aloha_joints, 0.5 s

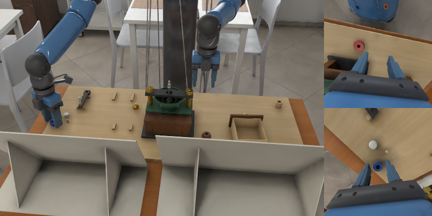R joints 22 33 39 0 -72 9, 561 -408 34, 0 0 -100, 50 86 0, 43. L joints -19 -6 105 0 -99 19, 381 112 100, 0 0 -100, 0 100 0, 55. Torso joints 830. Base. Camera 1393 53 787, -78 -7 -63, -9 100 0
[-0.331, -0.106, 1.836, 0.001, -1.730, 0.333, 0.59, 0.379, 0.572, 0.687, -0.001, -1.259, 0.149, 0.46, 0.830, 0.000, 0.000, 0.000]

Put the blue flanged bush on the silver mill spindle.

[-0.331, -0.106, 1.836, 0.001, -1.730, 0.333, 0.59, 0.378, 0.581, 0.663, -0.002, -1.244, 0.148, 0.00, 0.830, 0.000, 0.000, 0.000]
